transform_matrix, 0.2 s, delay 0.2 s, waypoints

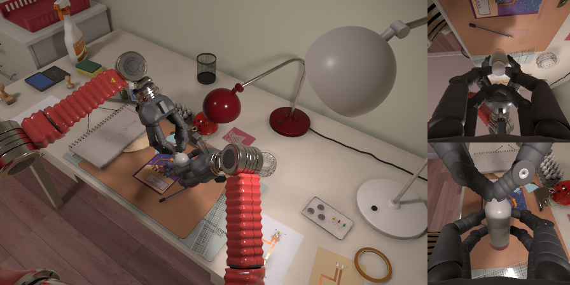R 545 -168 118, 31 67 -68, 91 -42 0, 35, tips 19 -26 146, 18 25 146, -18 25 146, -18 -26 146. L 556 -142 184, -25 -53 -81, 89 -46 3, 16, tips 18 15 146, 18 -17 146, -18 -5 145, -18 4 146. Camera -9 -373 838, 67 16 -72, 24 -97 2
right matrix: 0.282 0.908 0.309 0.545 0.614 -0.418 0.669 -0.168 0.737 0.001 -0.675 0.118; gripper: 0.035; thumb: 0.019 -0.026 0.146; index: 0.018 0.025 0.146; middle: -0.018 0.025 0.146; ring: -0.018 -0.026 0.146
left matrix: 0.387 0.888 -0.248 0.556 0.713 -0.459 -0.530 -0.142 -0.584 0.028 -0.811 0.184; gripper: 0.016; thumb: 0.018 0.015 0.146; index: 0.018 -0.017 0.146; middle: -0.018 -0.005 0.145; ring: -0.018 0.004 0.146

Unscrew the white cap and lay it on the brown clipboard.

right matrix: 0.278 0.908 0.315 0.545 0.606 -0.420 0.676 -0.169 0.745 0.003 -0.667 0.119; gripper: 0.021; thumb: 0.018 -0.001 0.135; index: 0.018 -0.013 0.128; middle: -0.018 -0.013 0.128; ring: -0.018 0.012 0.129
left matrix: -0.429 0.869 -0.247 0.572 0.812 0.252 -0.526 -0.142 -0.395 -0.426 -0.814 0.182; gripper: 0.001; thumb: 0.018 -0.009 0.133; index: 0.018 0.017 0.127; middle: -0.018 0.027 0.123; ring: -0.018 -0.029 0.122
